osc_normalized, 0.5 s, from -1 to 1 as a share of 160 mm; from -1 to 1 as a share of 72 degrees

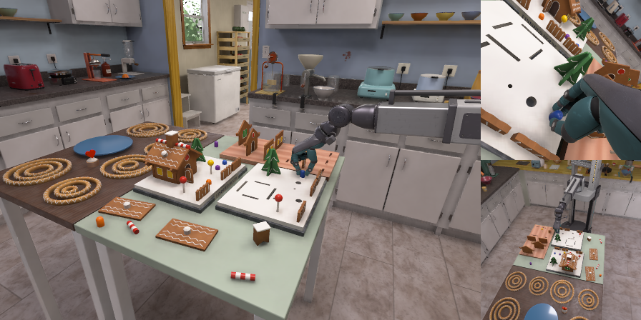R 734 166 29, -6 -4 -100, 93 35 -7, 11, tips 16 34 122, 24 60 122, 6 60 123, -8 29 65, -17 31 57. Base. Camera 272 908 452, 66 -63 -41, -69 -73 1

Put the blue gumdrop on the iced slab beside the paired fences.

[-0.013, -0.003, -0.023, 0.020, -0.052, 0.000, 1.00, 0.000, 0.000, 0.000, 0.000, 0.000, 0.000, 0.001, 0.011, -0.001, 0.000, 0.000, 0.000, 0.000, 0.000, 0.000, 0.000, 0.000, 0.000]
